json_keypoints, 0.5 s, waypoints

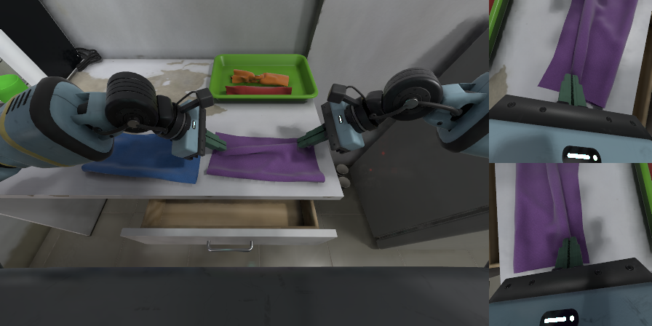R 519 -152 151, 16 59 -79, 97 5 24, 2. L 509 60 150, 22 -56 -80, -97 -5 -24, 2. Base. Head 0 57. Camera 233 0 498, 54 0 -84, 0 -100 0
{"right": {"points": [499.6, -222.4, 246.2, 508.6, -152.7, 148.3, 529.7, -151.6, 153.5]}, "left": {"points": [482.6, 127.3, 245.5, 498.9, 59.4, 147.3, 519.9, 60.5, 152.4]}, "base": [0.0, 0.0, 0.000], "head": [-0.002, 1.001]}

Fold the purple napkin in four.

{"right": {"points": [507.0, -223.0, 245.4, 515.2, -153.4, 147.3, 538.3, -152.2, 153.0]}, "left": {"points": [489.7, 127.1, 245.4, 505.0, 59.2, 146.9, 528.4, 60.5, 152.6]}, "base": [0.0, 0.1, 0.000], "head": [-0.004, 0.999]}
